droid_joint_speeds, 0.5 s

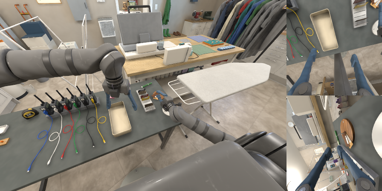R joints -7 45 -19 120 144 42 151, 565 -320 82, 97 2 -23, -23 9 -97, 21. L joints 104 16 -95 108 -109 103 -144, 415 -22 232, 0 0 -100, -39 -92 0, 124. Camera 96 -27 628, 65 -23 -72, -33 -94 0

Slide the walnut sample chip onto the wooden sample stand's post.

[-0.03, 0.20, 0.06, 0.27, 0.08, 0.25, -0.06, 0.59, 0.00, 0.00, 0.00, 0.00, 0.00, 0.00, 0.00, 0.00]
